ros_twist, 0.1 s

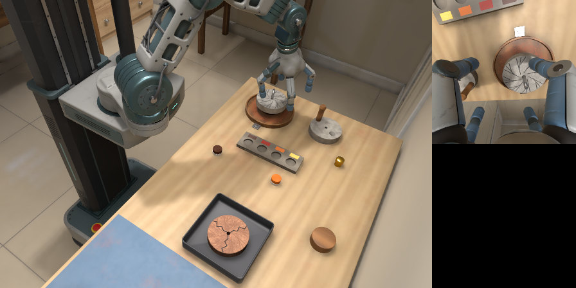R 450 316 117, 12 13 -98, -56 83 4, 123, tips 0 -71 157, 71 0 158, 0 71 158, -71 0 158. Base. Camera 671 -549 791, -32 60 -74, 86 51 5

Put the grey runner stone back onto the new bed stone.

twist: {linear: {x: 0.255, y: -0.059, z: 0.004}, angular: {x: 0.83, y: -0.43, z: -0.76}}
gripper: {position: 0.123}
thumb: {thumb_x: 0.000, thumb_y: 0.000, thumb_z: 0.000}
index: {index_x: 0.000, index_y: 0.000, index_z: 0.000}
middle: {middle_x: 0.000, middle_y: 0.000, middle_z: 0.000}
ring: {ring_x: 0.000, ring_y: 0.000, ring_z: 0.000}
cmd_vel: {linear: {x: 0.000, y: 0.000}, angular: {z: 0.00}}
